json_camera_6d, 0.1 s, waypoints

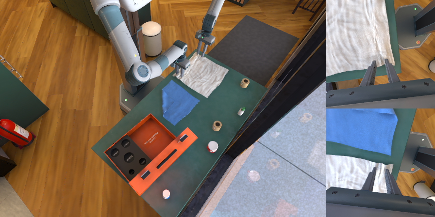R 115 -241 1360, 8 42 91, -76 -56 32, 30. L 275 -404 1452, -6 56 83, -76 -56 33, 30. Base. Camera 1103, -1 -49 -87
{"right": {"position": [0.115, -0.241, 1.360], "rotation": [-0.641, 0.716, -0.277, -0.764, -0.559, 0.323], "gripper": 0.030}, "left": {"position": [0.275, -0.404, 1.452], "rotation": [-0.645, 0.612, -0.458, -0.762, -0.558, 0.327], "gripper": 0.030}, "base": [0.000, 0.000, 0.000]}

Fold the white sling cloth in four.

{"right": {"position": [0.114, -0.252, 1.320], "rotation": [-0.641, 0.716, -0.277, -0.764, -0.558, 0.323], "gripper": 0.050}, "left": {"position": [0.285, -0.424, 1.417], "rotation": [-0.645, 0.612, -0.458, -0.763, -0.558, 0.328], "gripper": 0.050}, "base": [0.000, 0.000, 0.000]}
